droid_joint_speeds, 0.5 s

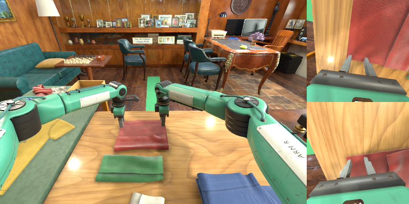R joints 91 6 -104 46 -80 81 126, 769 -53 804, -1 0 -100, -100 -5 1, 40. L joints 91 22 -102 60 96 -80 -49, 757 176 806, 1 0 -100, -100 -5 -1, 39. Torso joints 514. Base. Head 0 32. Camera 147 1 1327, 85 0 -53, 0 -100 0

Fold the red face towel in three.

[-0.02, -0.01, -0.01, -0.02, -0.01, -0.02, -0.01, 0.64, -0.02, 0.00, 0.00, -0.01, -0.01, 0.02, 0.00, 0.64, 0.000, 0.000, 0.000, 0.000, 0.00, 0.00]
